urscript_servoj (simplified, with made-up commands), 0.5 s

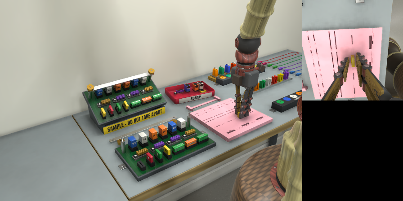R joints 31 11 40 98 0 31 -119, 453 -257 41, -1 0 -100, -100 3 1, 20. Torso joints 258. Base. Camera -160 514 589, 77 -45 -46, -53 -84 -6
servoj([0.5451, 0.1999, 0.7018, 1.7032, -0.0069, 0.5399, -2.0777])
rq_move(217)
set_torso([0.258])
set_base([0.000, 0.000, 0.0000])

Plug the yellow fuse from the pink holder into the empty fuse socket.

rq_move(255)
set_base([0.000, 0.000, -0.0001])
